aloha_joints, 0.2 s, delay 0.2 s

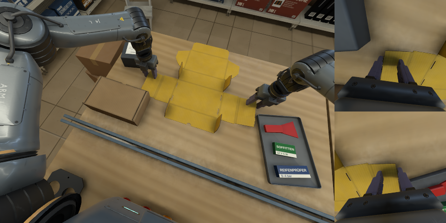R joints 104 31 -124 70 -65 24 -51, 606 -284 890, 0 9 -100, 2 -100 -9, 41. L joints 105 30 -124 75 -64 22 -42, 592 252 888, 0 -9 -100, 3 -100 9, 41. Torso joints 359. Base. Camera 213 19 1466, 34 12 -93, 34 -94 0
[1.826, 0.528, -2.162, 1.312, -1.110, 0.392, -0.738, 0.44, 1.813, 0.540, -2.169, 1.216, -1.134, 0.422, -0.885, 0.44, 0.359, 0.000, 0.000, 0.000]

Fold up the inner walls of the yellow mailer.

[1.858, 0.521, -2.141, 1.328, -1.134, 0.416, -0.723, 0.43, 1.845, 0.537, -2.147, 1.236, -1.163, 0.440, -0.872, 0.43, 0.359, 0.000, 0.000, 0.000]
